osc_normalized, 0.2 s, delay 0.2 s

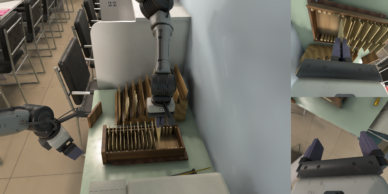R 276 10 197, 2 39 -92, 100 -5 0, 94. L 394 321 175, -1 -1 -100, -63 -78 1, 3. Base. Camera 800 -163 780, -56 56 -61, 70 71 1

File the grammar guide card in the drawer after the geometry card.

[0.000, 0.000, 0.000, 0.000, 0.000, 0.000, -1.00, 0.000, 0.000, 0.000, 0.000, 0.000, 0.000, 1.00, 0.000, 0.000, 0.000]
